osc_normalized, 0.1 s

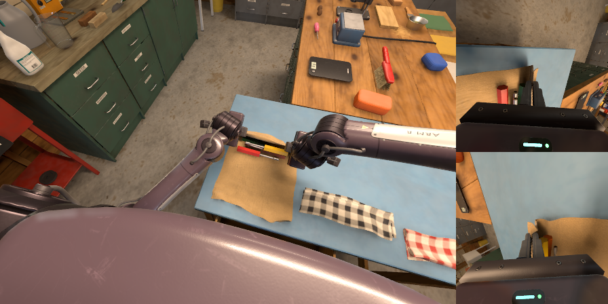R 530 -119 946, 58 -1 -81, -81 3 -58, 3. L 552 102 946, 58 -3 -81, 81 -3 58, 3. Base. Camera 121 18 1517, 50 14 -86, 27 -96 0

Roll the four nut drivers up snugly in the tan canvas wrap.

[-0.012, 0.000, -0.002, 0.000, -0.021, 0.000, 0.90, -0.013, 0.002, -0.002, 0.005, -0.018, 0.000, 1.00, 0.000, 0.000, 0.000]
